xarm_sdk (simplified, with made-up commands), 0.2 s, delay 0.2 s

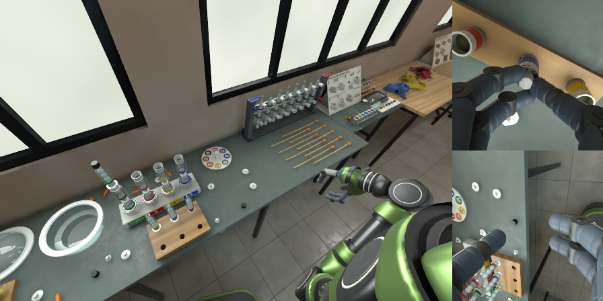R 390 -433 1108, 37 17 -91, -83 -38 -41, 41, tips 0 -29 145, 12 28 147, -12 28 147. L 280 801 835, -6 -5 -100, 81 58 -8, 0, tips 0 11 145, 12 -11 146, -12 1 144. Base. Camera 109 -16 1692, 66 -12 -74, -18 -98 0
right.set_servo_cartesian([390.2, -432.7, 1108.3, -155.7, 0.0, -65.5])
right.set_gripper_position(273)
right.move_thumb(0.0, -29.3, 145.2)
right.move_index(11.5, 28.4, 147.0)
right.move_middle(-11.5, 28.2, 146.8)
left.set_servo_cartesian([280.4, 800.8, 835.1, -175.3, 0.2, 125.4])
left.set_gripper_position(0)
left.move_thumb(0.0, 10.7, 144.6)
left.move_index(11.5, -11.1, 145.9)
left.move_middle(-11.5, 1.0, 144.3)
base.move(0.0, 0.0, 0.0)

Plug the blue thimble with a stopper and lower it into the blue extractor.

right.set_servo_cartesian([390.2, -432.5, 1108.5, -155.8, 0.0, -65.5])
right.set_gripper_position(275)
right.move_thumb(0.0, -30.0, 145.1)
right.move_index(11.5, 28.5, 146.9)
right.move_middle(-11.5, 28.3, 146.7)
left.set_servo_cartesian([279.9, 798.8, 818.9, -175.1, 0.5, 125.4])
left.move_thumb(0.0, 4.4, 141.4)
left.move_index(11.5, -4.4, 143.7)
left.move_middle(-11.5, 4.0, 143.3)
base.move(0.1, -0.1, 0.0)
